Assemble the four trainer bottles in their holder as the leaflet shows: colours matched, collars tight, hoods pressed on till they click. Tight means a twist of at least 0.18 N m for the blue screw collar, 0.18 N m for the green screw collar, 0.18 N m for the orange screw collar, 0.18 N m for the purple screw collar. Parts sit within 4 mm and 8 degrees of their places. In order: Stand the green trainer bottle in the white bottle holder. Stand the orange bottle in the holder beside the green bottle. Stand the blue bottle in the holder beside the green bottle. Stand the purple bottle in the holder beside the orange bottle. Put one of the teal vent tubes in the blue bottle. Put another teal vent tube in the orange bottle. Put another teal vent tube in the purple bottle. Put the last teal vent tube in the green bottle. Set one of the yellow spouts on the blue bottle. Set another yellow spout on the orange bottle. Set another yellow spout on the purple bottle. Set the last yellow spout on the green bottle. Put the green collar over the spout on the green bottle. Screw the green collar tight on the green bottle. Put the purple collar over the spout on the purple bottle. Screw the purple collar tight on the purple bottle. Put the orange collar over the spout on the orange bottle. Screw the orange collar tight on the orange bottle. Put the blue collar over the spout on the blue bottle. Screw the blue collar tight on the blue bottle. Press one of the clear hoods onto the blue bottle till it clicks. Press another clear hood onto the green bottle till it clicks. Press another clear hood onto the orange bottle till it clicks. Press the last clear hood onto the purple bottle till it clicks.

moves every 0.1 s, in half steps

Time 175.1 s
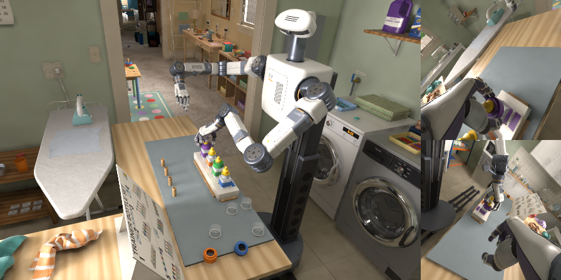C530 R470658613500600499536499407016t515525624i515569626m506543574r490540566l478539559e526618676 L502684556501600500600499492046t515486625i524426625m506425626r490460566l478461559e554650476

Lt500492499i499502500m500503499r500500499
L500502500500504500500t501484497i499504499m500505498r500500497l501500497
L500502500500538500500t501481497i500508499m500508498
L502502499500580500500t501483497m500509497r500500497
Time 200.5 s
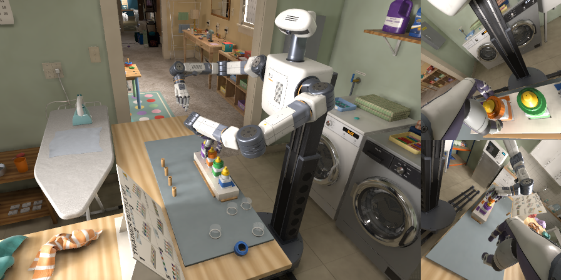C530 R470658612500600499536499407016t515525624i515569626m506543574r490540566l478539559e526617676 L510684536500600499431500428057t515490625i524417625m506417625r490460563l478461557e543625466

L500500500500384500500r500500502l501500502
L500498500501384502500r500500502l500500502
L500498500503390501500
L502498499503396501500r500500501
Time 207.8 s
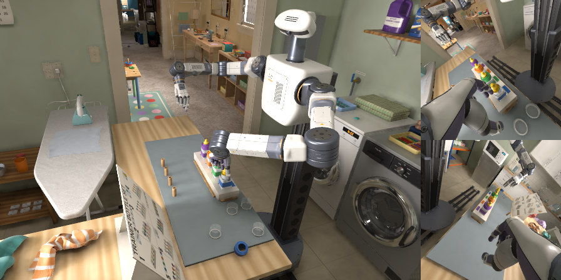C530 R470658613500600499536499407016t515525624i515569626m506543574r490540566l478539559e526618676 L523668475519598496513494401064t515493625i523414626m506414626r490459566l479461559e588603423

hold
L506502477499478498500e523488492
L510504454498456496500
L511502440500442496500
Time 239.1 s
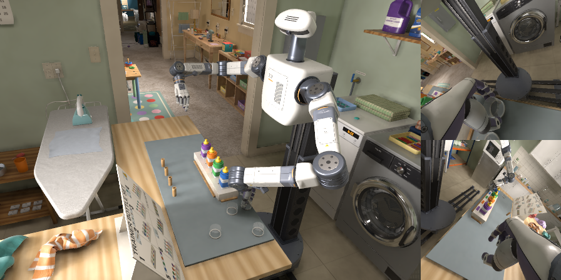C530 R470658613500600499536499407016t515525624i515569626m506543574r490540566l478539559e526618676 L548705473500600500452499412043t516484625i523425626m506426626r490460566l479461560e601626425

Lt499501500i500506500m500501499
Li500506500
Lt501485498i499505499m500507498r500500499l500500499
L500484500t503470493i499510497m500514496r500500497l500500497
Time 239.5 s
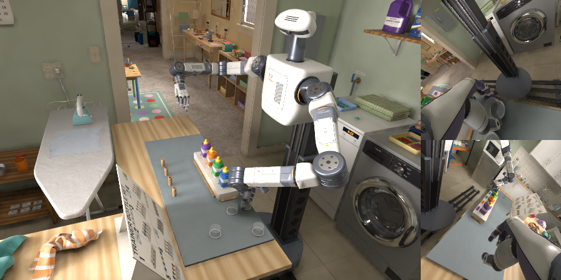C530 R470658613500600499536499407016t515525624i515569626m506543574r490540566l478539559e526618676 L548705473500600500452499412041t515485625i524430626m506428625r490460566l479461560e601626425

L498454501t503470493i499510497l501500497
L491422509i499513497m500515496r500500497
L481402519m499516495r500500497l501499497
L467400533
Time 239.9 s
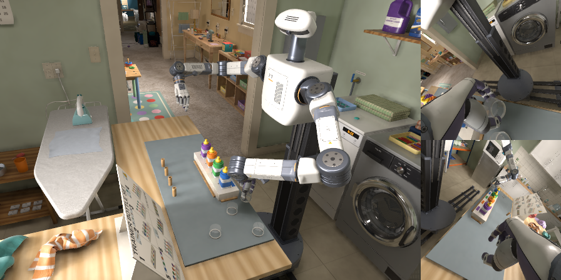C530 R470658612500600499536499407016t515525624i515569626m506543574r490540566l478539559e526618676 L547692474499600500452499412038t515482624i524429625m506429626r490460562l480461556e602621423

L453408545t503469491i498515496m499517494r500500497l500500498e450482504
L445418554t503465489i498516495m500518493r500500497l500500498
L440422558t503467490i498515496l500500498
L438422562t502473493i498513497m500515495r499499497l500499498
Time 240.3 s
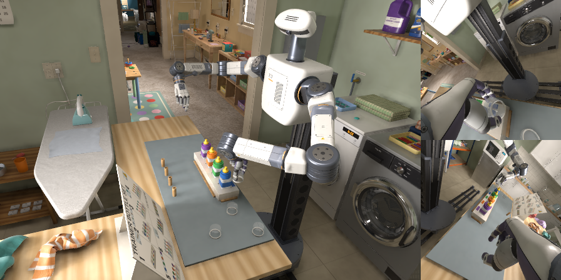C530 R470658613500600499536499407016t515525624i515569626m506543574r490540566l478539559e526617676 L536674485499600499452499412038t515482624i524430625m506429626r491460559l479460553e590619425

L439426561
L446450553t502472493l500499499
L463498537r500499499l500499499
L479526520t503470492m499516494
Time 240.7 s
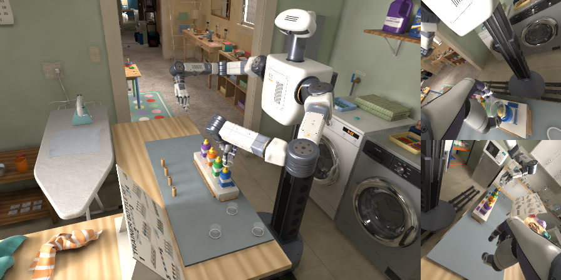C530 R470658613500600499536499407016t515525624i515569626m506543574r490540566l478539559e526617676 L526665495500600499452499412038t515482625i524429625m506429626r490459557l479459552e577618430

L492522506t502472493m499515495r500499499l500499499
Lr500499499
Lr500498499
hold
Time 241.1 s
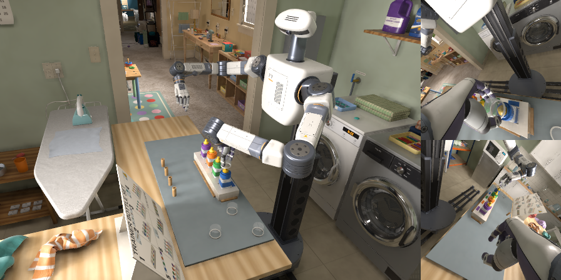C530 R470658612500600499536499407016t515525624i515569626m506543574r490540566l478539559e526617676 L525667496500600500452500412038t516482625i524429625m506429626r490457556l478458551e576620431

hold
L503504501504502503500
L505510502505502504500
L504520500e511500494
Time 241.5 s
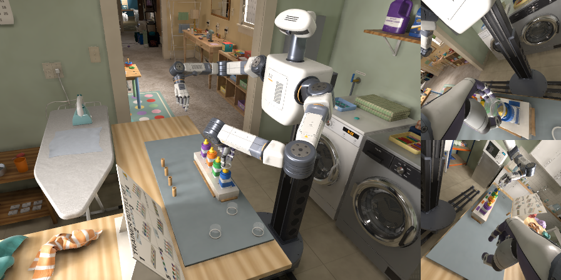C530 R470658613500600499536499407016t515525624i515569626m506543574r490540566l478539559e526617676 L525668496498600501451500413038t516482625i524429625m506429626r490457556l478458551e577620431

L502528499501500502500
L498530501
L498528501
L500524500
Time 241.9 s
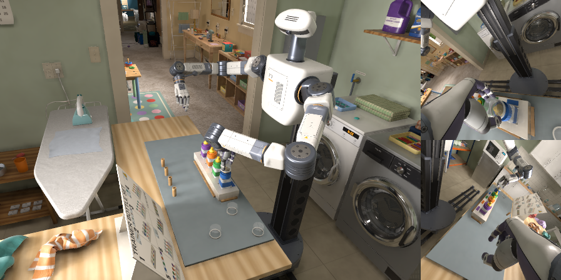C530 R470658613500600499536499407016t515525624i515569626m506543574r490540566l478539559e526617676 L525674496497600502451500413038t516482625i524429625m506429626r490457556l478458551e577622431

L502520499
L500516500
L500516500
L500520500t502471492m500516494
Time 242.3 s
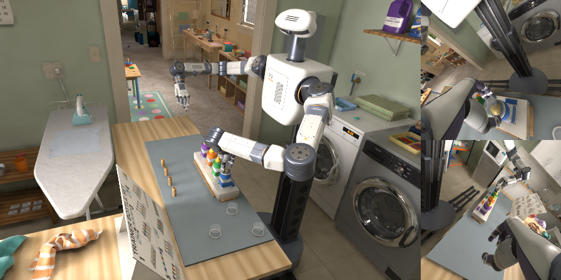C530 R470658613500600499536499407016t515525624i515569626m506543574r490540566l478539559e526617676 L525677496497600502451500413038t516482624i524429625m506429626r490457556l478458551e578623431

L500524500t502467490i498515496m500518493
Lt503463488i498517495m500518493
Lt503461487i498518495m500518493
L499520498i498517495
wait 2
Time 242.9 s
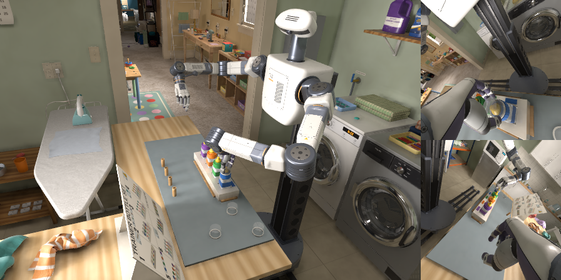C530 R470658613500600499536499407016t515525624i515569626m506543574r490540566l478539559e526617676 L525677497497600502451500413037t516482624i524430625m506430625r490457556l478458551e578623431

L499508498
L499496498
L499486498
L500476500
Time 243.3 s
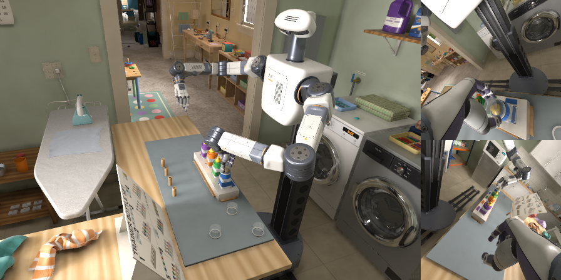C530 R470658612500600499536499407016t515525624i515569626m506543574r490540566l478539559e526618676 L525676496497600502451500413038t516482624i524430625m506430625r490457556l478458551e578623431

L503478501t502469491i498513496m499515495
L503488501t502472493i498512497m499514496
L500496500
hold
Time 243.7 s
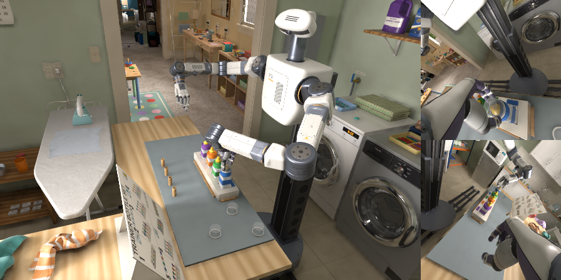C530 R470658613500600499536499407016t515525624i515569626m506543574r490540566l478539559e526617676 L525673496497600502451500413038t516482624i524430625m506429625r490457556l478458551e578622431

hold
Lt502469491i498515496m500516494
Lt502465489i498516495m500518493
L502504499t503462488i498518495m500519493
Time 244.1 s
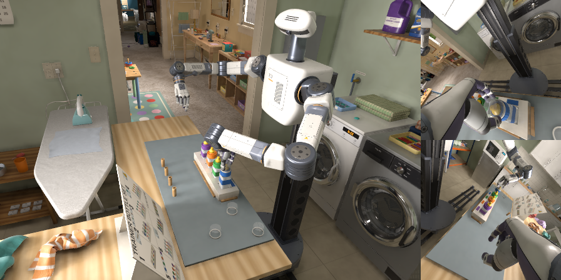C530 R470658613500600499536499407016t515525624i515569626m506543574r490540566l478539559e526617676 L525673496497600502451500413038t516482624i524430625m506429625r490457556l478458551e578622431

L500514500
L500520500m499519492
L500516500
L500508500
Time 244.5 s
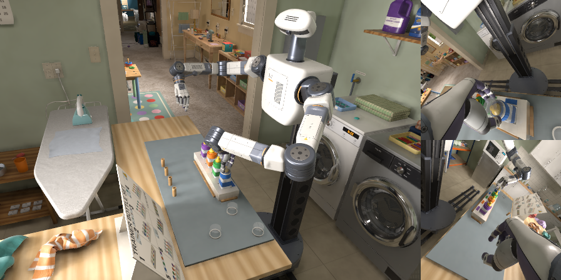C530 R470658613500600499536499407016t515525624i515569626m506543574r490540566l478539559e526617676 L525676496497600502451500413037t516482624i524430625m505430625r490457556l478458551e578623431

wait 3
Lt501480496i499509498m500510497
Lt500499500i500501500m500501500
L500498500t500502500i500498500m500498500
L500492500t500500499i500499500m500499500
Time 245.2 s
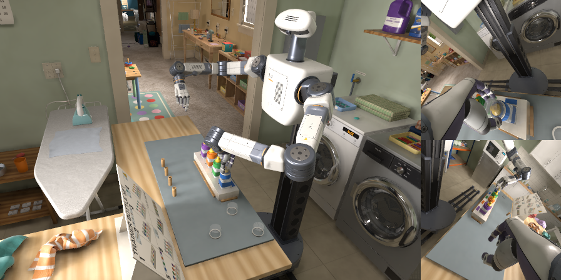C530 R470658613500600499536499407016t515525624i515569626m506543574r490540566l478539559e526617676 L525677496497600502451500413041t516485625i524429625m505428625r490457556l478458551e578623431

L500470500t500501500i500497500m500498500
L502446495t500503500i500496500m500496500
L507440474t500509500i500488500m500487500r500501502l500501501
L512452449499500498500t500506500i500490500m501490500r500502506l501502505e526466477
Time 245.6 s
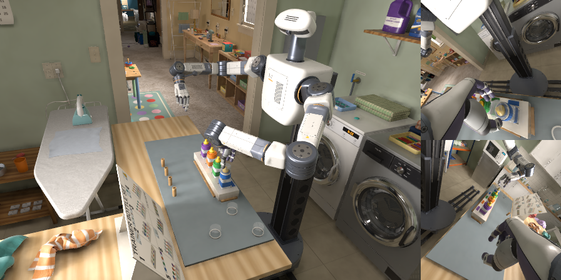C530 R470658613500600499536499407016t515525624i515569626m506543574r490540566l478539559e526617676 L526668495497600502451500413051t515489624i524423626m505422626r490457556l478458551e579620430

L517488424t500502500r500502504l500502504e542478476
L520522408498500496500r500502506l501501506e545486479
L522544403r500501505
L520548404498500496500r500501505l501500504
